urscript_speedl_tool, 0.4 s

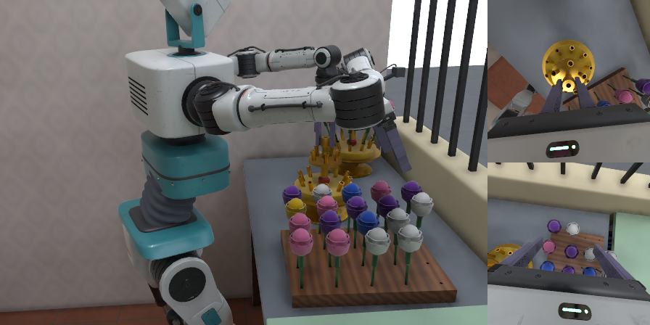R 369 414 1071, 42 91 1, 2 0 -100, 128. L 236 457 1324, 1 100 0, 91 0 -42, 32. Base. Camera 704, -1 36 93, 100 3 0

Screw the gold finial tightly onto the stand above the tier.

speedl(in_tool([0.000, 0.000, 0.000, 0.00, 0.00, 0.00]), a=5) # right
rq_move(0) # right
speedl(in_tool([0.000, -0.001, 0.000, 0.00, 0.00, 2.04]), a=5) # left
rq_move(212) # left
set_base([0.000, 0.000, 0.000])
